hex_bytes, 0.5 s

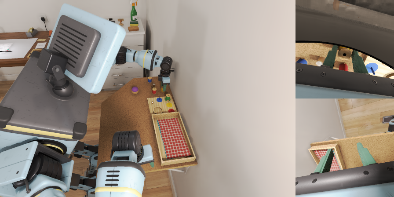R -2 639 244, 24 97 4, -96 24 -14, 60. L 133 778 861, 0 100 2, 15 2 -99, 37. Base. Camera 812, 2 72 69, 100 -2 0

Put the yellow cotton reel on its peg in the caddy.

8008008008008008007557FF8046F6800800800D43800800800
